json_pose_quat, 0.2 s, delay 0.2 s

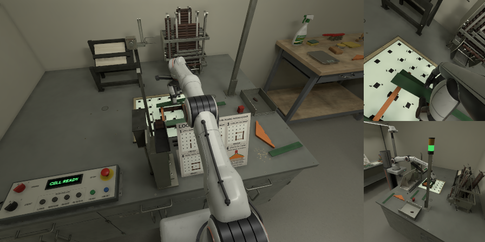R 862 19 904, -31 2 -95, 95 0 -31, 15, tips 24 40 155, 25 90 156, 9 63 95, -14 59 84, -31 58 77. Base. Head -12 47. Camera 21 140 1641, 67 -14 -73, -21 -98 0
{"arm": {"position": [0.862, 0.019, 0.904], "rotation": [0.117, -0.701, -0.696, 0.103], "gripper": 0.015, "thumb": [0.024, 0.040, 0.155], "index": [0.025, 0.090, 0.156], "middle": [0.009, 0.063, 0.095], "ring": [-0.014, 0.059, 0.084], "little": [-0.031, 0.058, 0.077]}, "base": [0.000, 0.000, 0.000], "head": [-0.208, 0.821]}

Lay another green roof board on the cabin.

{"arm": {"position": [0.861, 0.021, 0.892], "rotation": [0.135, -0.695, -0.697, 0.112], "gripper": 0.000, "thumb": [0.025, 0.048, 0.152], "index": [0.025, 0.084, 0.154], "middle": [0.009, 0.064, 0.091], "ring": [-0.015, 0.060, 0.082], "little": [-0.030, 0.059, 0.074]}, "head": [-0.205, 0.819]}
